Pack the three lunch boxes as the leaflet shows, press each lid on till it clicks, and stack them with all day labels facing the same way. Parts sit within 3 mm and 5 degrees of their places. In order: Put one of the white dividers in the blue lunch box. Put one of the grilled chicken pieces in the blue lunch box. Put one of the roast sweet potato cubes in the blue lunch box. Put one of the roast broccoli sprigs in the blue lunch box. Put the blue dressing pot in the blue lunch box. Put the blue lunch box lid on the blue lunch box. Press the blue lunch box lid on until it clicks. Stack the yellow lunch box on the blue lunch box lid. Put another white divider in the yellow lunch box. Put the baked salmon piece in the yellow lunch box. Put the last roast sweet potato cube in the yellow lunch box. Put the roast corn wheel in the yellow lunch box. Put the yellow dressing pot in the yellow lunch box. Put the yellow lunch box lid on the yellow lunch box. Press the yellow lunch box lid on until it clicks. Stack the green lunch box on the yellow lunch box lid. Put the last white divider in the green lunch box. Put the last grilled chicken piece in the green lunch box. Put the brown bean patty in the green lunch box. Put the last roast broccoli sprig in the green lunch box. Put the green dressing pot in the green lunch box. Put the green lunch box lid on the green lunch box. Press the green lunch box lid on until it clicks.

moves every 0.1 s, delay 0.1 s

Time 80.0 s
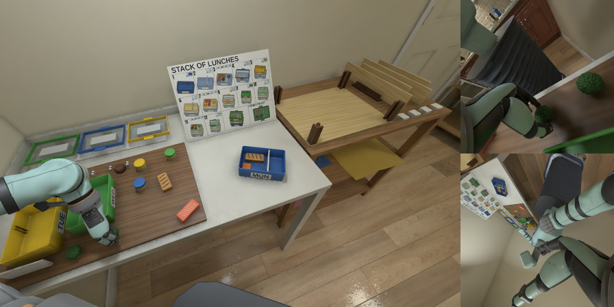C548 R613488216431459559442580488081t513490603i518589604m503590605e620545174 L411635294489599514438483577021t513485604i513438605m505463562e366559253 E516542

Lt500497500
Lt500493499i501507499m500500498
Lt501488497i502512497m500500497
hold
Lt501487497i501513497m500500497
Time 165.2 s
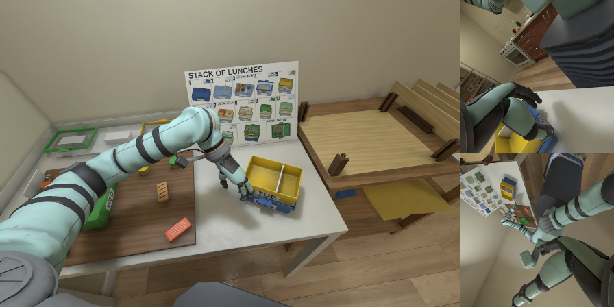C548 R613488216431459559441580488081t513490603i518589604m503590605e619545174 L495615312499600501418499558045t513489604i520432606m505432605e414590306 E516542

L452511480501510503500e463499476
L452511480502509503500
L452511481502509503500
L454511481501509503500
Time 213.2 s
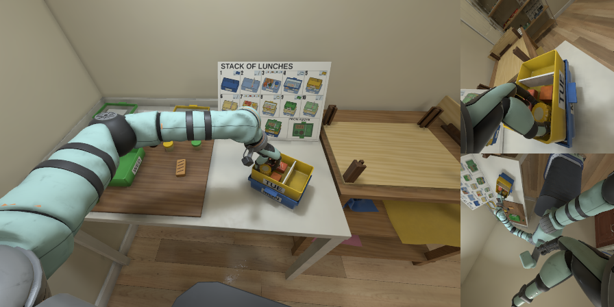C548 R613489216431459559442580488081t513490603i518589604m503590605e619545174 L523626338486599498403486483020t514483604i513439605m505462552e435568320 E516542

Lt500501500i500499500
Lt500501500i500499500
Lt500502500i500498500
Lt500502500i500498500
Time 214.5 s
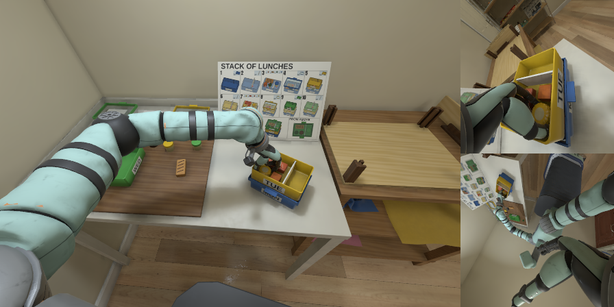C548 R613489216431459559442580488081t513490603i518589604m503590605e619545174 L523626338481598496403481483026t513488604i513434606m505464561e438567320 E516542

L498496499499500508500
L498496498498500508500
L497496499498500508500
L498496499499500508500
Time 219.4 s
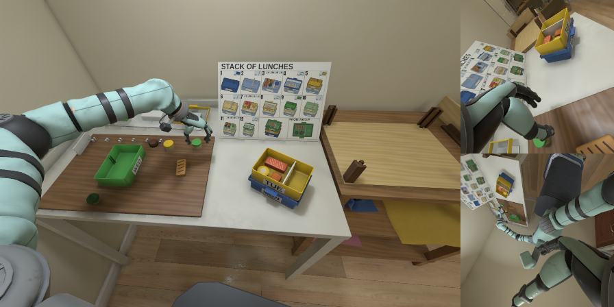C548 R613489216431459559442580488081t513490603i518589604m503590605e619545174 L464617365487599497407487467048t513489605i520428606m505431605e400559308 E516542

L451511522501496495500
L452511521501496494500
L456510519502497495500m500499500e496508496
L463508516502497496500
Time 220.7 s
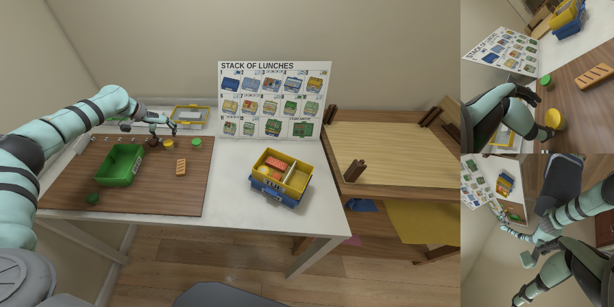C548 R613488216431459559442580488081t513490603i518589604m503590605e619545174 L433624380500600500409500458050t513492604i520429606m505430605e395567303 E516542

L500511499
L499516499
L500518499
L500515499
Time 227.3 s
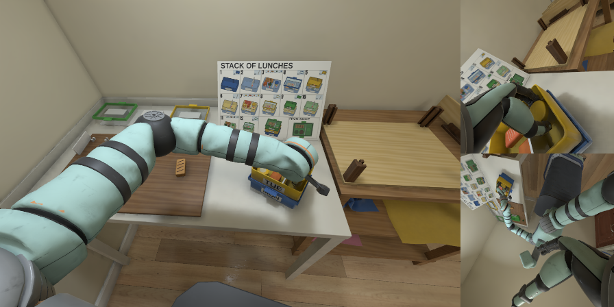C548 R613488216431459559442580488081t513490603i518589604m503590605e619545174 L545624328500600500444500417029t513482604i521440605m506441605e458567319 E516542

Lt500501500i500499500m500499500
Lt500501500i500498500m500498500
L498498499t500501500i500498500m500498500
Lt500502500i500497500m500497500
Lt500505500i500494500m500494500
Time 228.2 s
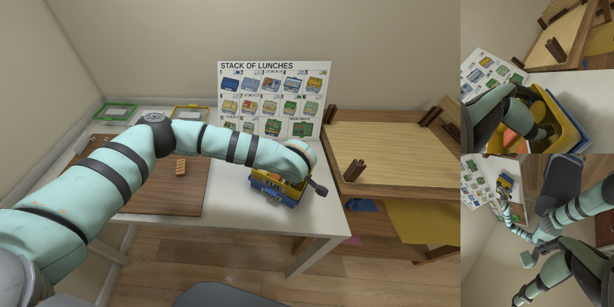C548 R613488216431459559442580488081t513490603i518589604m503590605e619545174 L545624328500600500444500417045t513490604i521432605m506432605e458568318 E516542

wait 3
L499487499
L499475499
L498469500
L497466501499501501500t500497500i500503500m500503500
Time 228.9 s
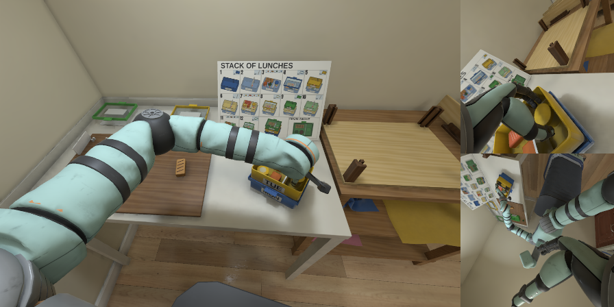C548 R613488216431459559442580488081t513490603i518589604m503590605e619545174 L545619328500600500444500417046t513490604i520432605m506431605e458566319 E516542

L494469504497506502500t500491500i500508500m500508500
L490475507496512503500t500488500i500512500m500512500
L484484513495516504500t500489500i500511500m500511500
L479492516494517505500t500497500i500502500m500502500
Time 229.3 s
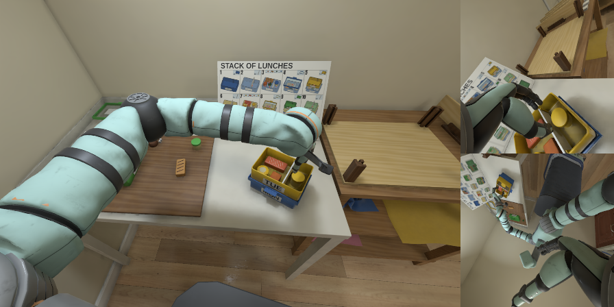C548 R613488216431459559441580488081t513490603i518589604m503590605e619545174 L543607330497600497436496423033t513483605i520439605m506438605e454558321 E516542

L477498518495516505500i500502500m500501500
L478502518496516505500t500499500m500501500
L478504517496517506500t500496499i500504499m500504499
L478503516496517506500t500498500i500502500m500502500
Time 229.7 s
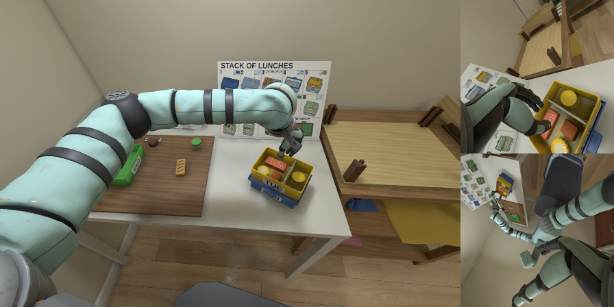C548 R613488216431459559442580488081t513490603i518589604m503590605e619545174 L534606338488599491420485442024t513480605i520443605m506443605e446558321 E516542

L480503514497517506500t500498500m500501500
L484503512497516506500t500494499i500503500m500502500
L488502509498510504500t500499500i500501500m500501500
L491500506500503502500i500499500
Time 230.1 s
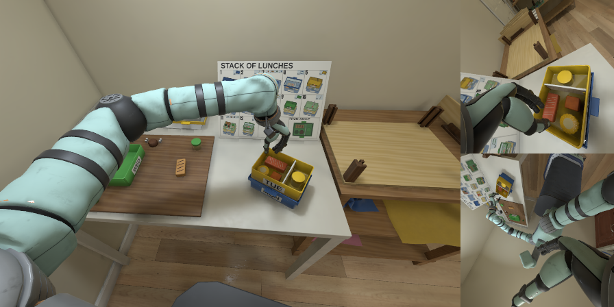C548 R613488216431459559442580488081t513490603i518589604m503590605e619545174 L525608344477597490410475465018t513476604i520446605m506445605e444559321 E516542

L494499503i500498500m500499500
hold
hold
hold
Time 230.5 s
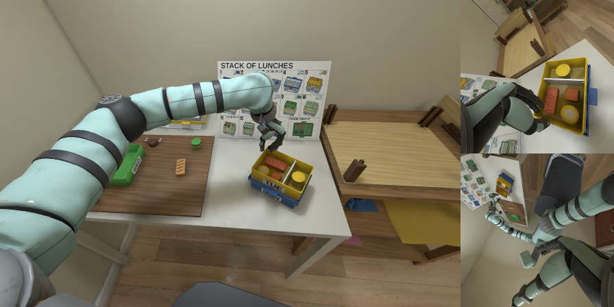C548 R613488215431459559442580488081t513490603i518589604m503590605e619545174 L523609346475596491409473467018t513476604i520445605m506445605e443560321 E516542

L496495502500504501500
L492492505499508503500
L486494509498511505500
L480500513499514506500
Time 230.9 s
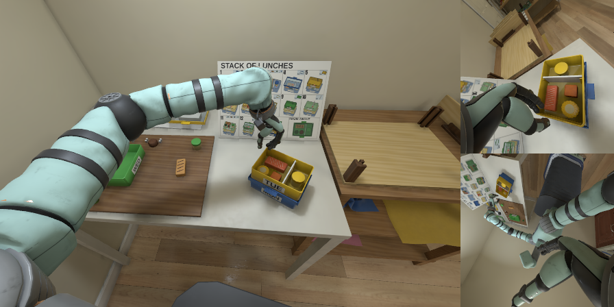C548 R613488216431459559441580488081t513490603i518589604m503590605e619545174 L521607348471595492408470475018t513476604i520445605m506445605e443559321 E516542

L477504516499516507500
L477505517499517507500
L477505517500518507500
L476505517501518508500
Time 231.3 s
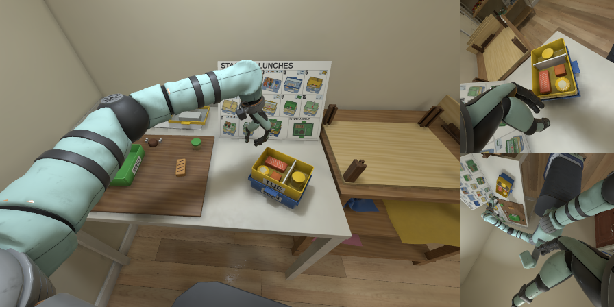C548 R613488216431459559442580488081t513490603i518589604m503590605e619545174 L511609355460592499408460499018t513476604i520445605m506445605e444559321 E516542

L476505516501517508500
L477505516502517508500
L476505516502517508500
L476505516503517507500
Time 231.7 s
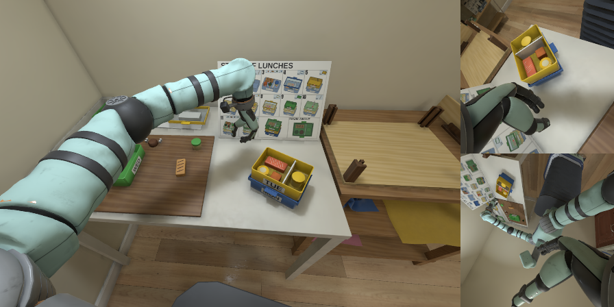C548 R613488215431459559442580488081t513490603i518589604m503590605e619545174 L501612363451586512416450522018t513476604i520445605m506445605e446560321 E516542

L476505516503517507500
L475505516504517507500
L475506516504517507500
L476506516504517507500
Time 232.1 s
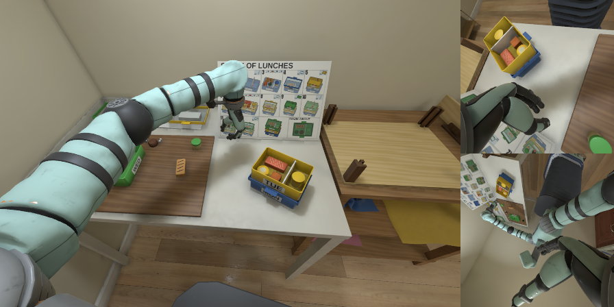C548 R613488215431459559442580488081t513490603i518589604m503590605e619545174 L490615372448580530430440539018t513476604i520445605m506445605e445562321 E516542

L476505516505517506500
L475505515506517506500e489501499
L475506515506517505500
L475505516506518505500
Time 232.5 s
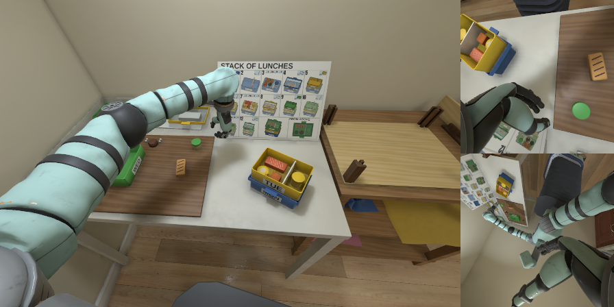C548 R613489216431459559441580488081t513490603i518589604m503590605e619545174 L480618380451572548448431551018t513476604i520445605m506445605e442563321 E516542

L475506515506518505500
L474506516506517504500
L475506516506517504500
L474505516507517504500
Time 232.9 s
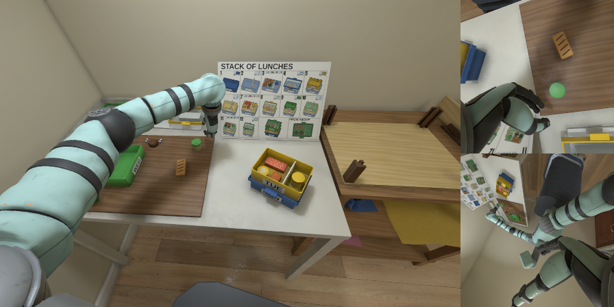C548 R613489216431459559441580488081t513490603i518589604m503590605e619545174 L470621388462565566468424556018t513476604i520445605m506445605e435566320 E516542

L474505516508517503500
L474506516508517502500
L474506516507517502500
L474506516507517501500
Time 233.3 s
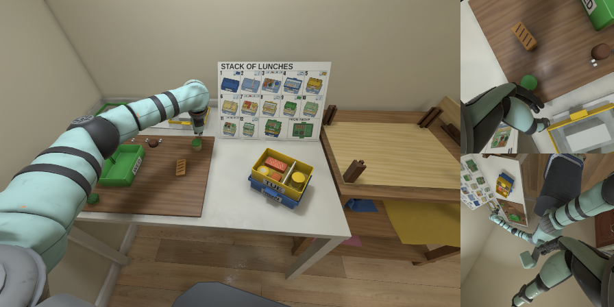C548 R613489216431459559442580488081t513490603i518589604m503590605e619545174 L459624396478555581486417553018t513476604i520445605m506445605e426569318 E516542

L473506516508517501500
L474505516508517501500
L477504514507515500500
L481503511506512499500
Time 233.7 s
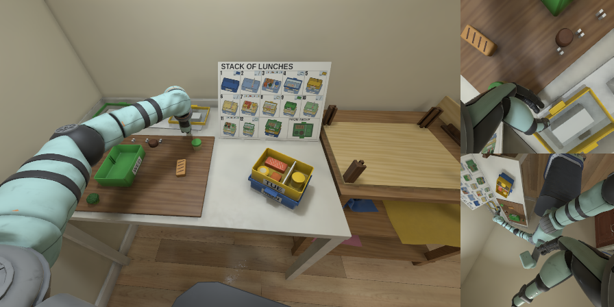C548 R613489216431459559442580488081t513490603i518589604m503590605e619545174 L449626404499546589500411546018t513476604i520445605m506445605e418571315 E516542

L486502508505509499500
L491501505503506500500
L495500502501503500500
hold
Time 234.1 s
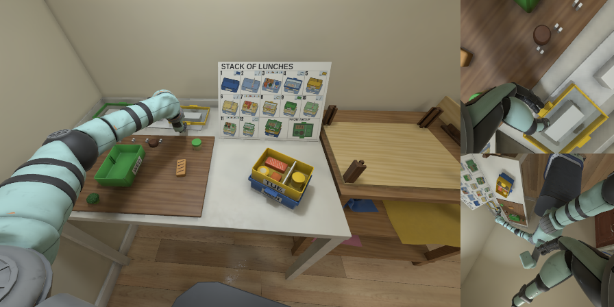C548 R613489216431459559442580488081t513490603i518589604m503590605e619545174 L445628407510541591505409541018t513476604i520445605m506445605e414573313 E516542

hold
L500499499
hold
L500503499
L500507499
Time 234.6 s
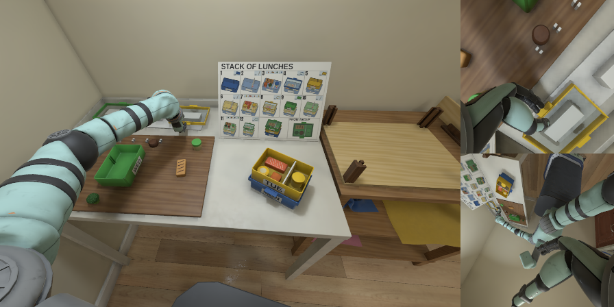C548 R613489216431459559442580488081t513490603i518589604m503590605e619545174 L445628407510541591505409541018t513476604i520445605m506445605e414573313 E516542

L500510499
L499510499
L499510499
L499510500
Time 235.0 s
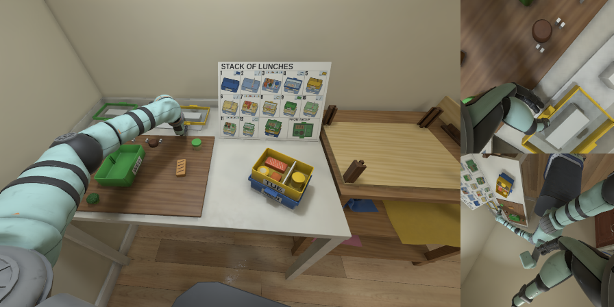C548 R613489216431459559442580488081t513490603i518589604m503590605e619545174 L445633407510541591505409541018t513476604i520445605m506445605e415575313 E516542

L499506502
L500501504
L501500506
L500500507
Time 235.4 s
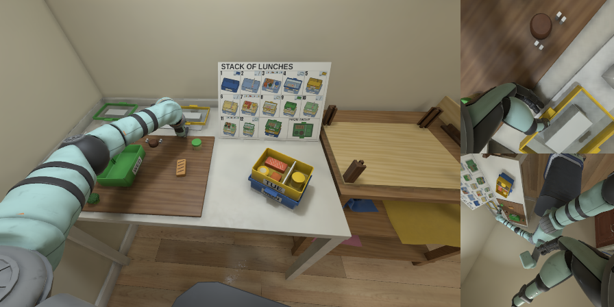C548 R613489216431459559442580488081t513490603i518589604m503590605e619545174 L445635409511541591505409541018t513476604i520445605m506446605e418577314 E516542

hold
hold
L499500500m500499501
Lt500495500i500504500m500504500
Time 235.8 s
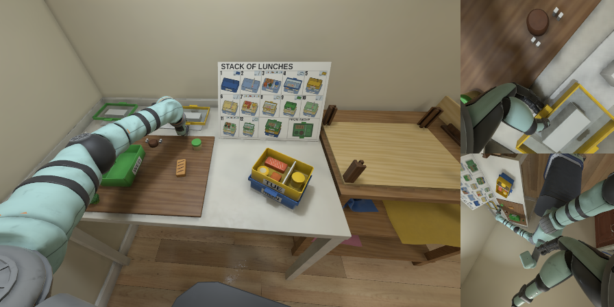C548 R613489216431459559441580488081t513490603i518589604m503590605e619545174 L445635411510541590505409541018t513476604i520445605m506446605e421577314 E516542

hold
Li500505500m500505500
L499498499t500496500i500505500m500505500
Lt500496500i500505500m500505500
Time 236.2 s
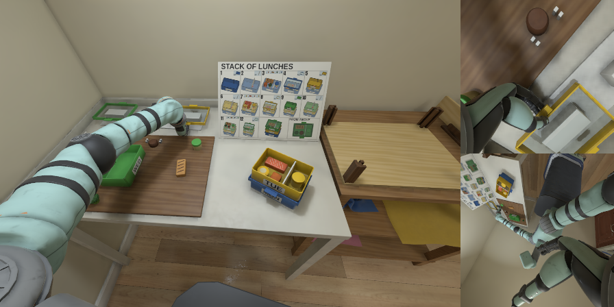C548 R613489216431459559442580488081t513490603i518589604m503590605e619545174 L445635411510541591505409541010t513472604i520449605m506450605e421577314 E516542

Lt500496500i500505500m500505500
Lt500501500i500505500m500501500
Lt500498500i500502500m500501500
Lt501490497i499504498m499505498
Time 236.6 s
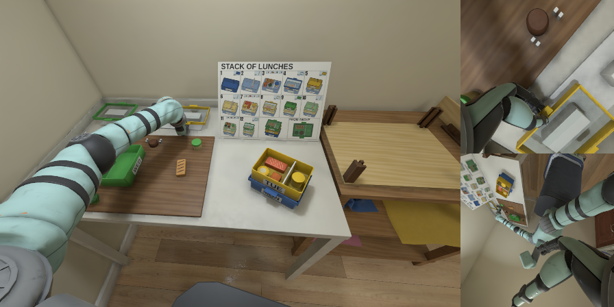C548 R613489216431459559442580488081t513490603i518589604m503590605e619545174 L445635411510541591505409541005t513471605i520454606m506454606e421577314 E516542

Lt502481493i498507496m499508495
Lt503476490i497510495m499511494
Lt503478490
Li498511495m499511494
Lt502480491
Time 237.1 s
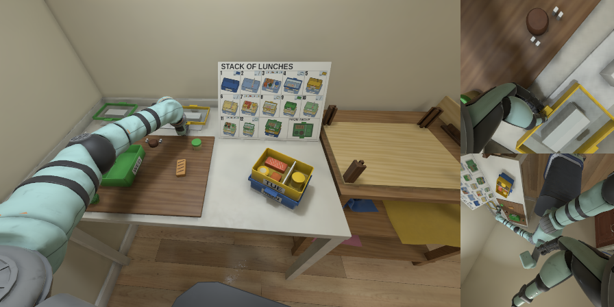C548 R613489216431459559442580488081t513490603i518589604m503590605e619545174 L445635411510541591505409540000t513467604i519455605m506455605e421577314 E516542

hold
hold
L499491499504500499500
L499484499508500499500
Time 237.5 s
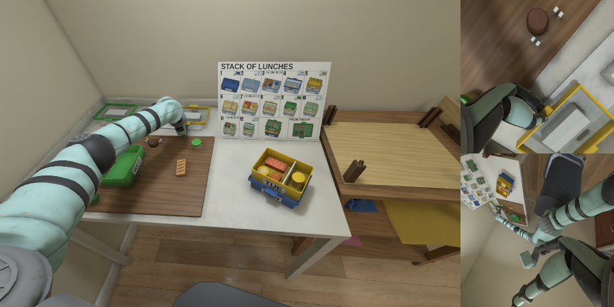C548 R613489216431459559442580488081t513490603i518589604m503590605e619545174 L445635411510541591505409540000t513467604i521455605m508455605e421577314 E516542

L498479499512500499500
L498477498516500498500
L499478498518500497500
L500479498518501497500t502478490i497508497
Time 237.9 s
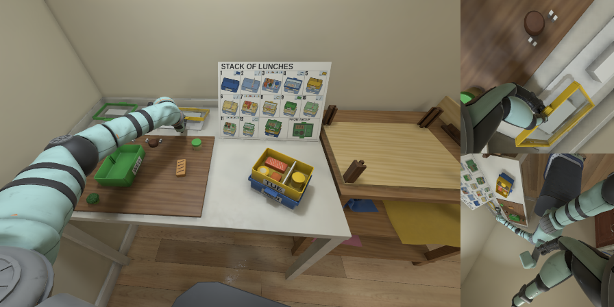C548 R613489216431459559442580488081t513490603i518589604m503590605e619545173 L445627411511524597503403524000t513468604i520456604m507456604e412576311 E516542

L500478497518501498500
L500478493516501498500
L502482475510503498500
L503487457504505499500
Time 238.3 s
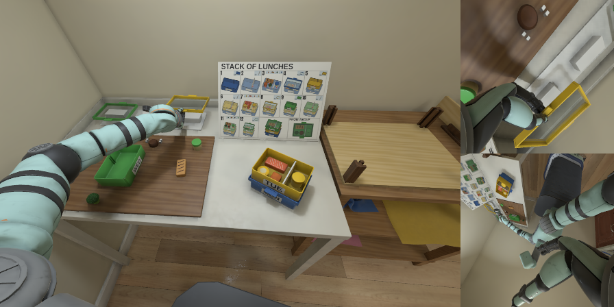C548 R613489216431459559442580488081t513490603i518589604m503590605e619545174 L445617409512499599500400499000t513468604i519456605m507456604e404577306 E516542

L503492448502506500500
L504496446501506500500
L506498446500506500500
L508498447500506500500
